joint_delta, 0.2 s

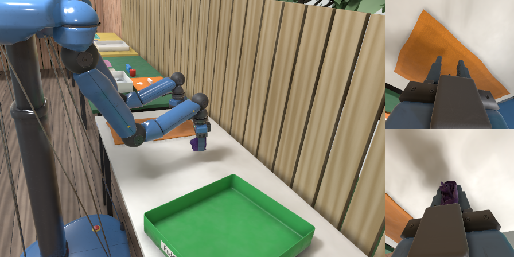R joints -15 23 90 0 -107 25, 570 -87 867, 10 2 -99, -18 -98 -4, 33. L joints 0 20 97 0 -112 -56, 554 216 871, 8 0 -100, -82 -56 -6, 40. Torso joints 653. Base. Camera 86 -1263 1557, 32 85 -43, 95 -32 7

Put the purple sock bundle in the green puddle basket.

R529464598499465488499
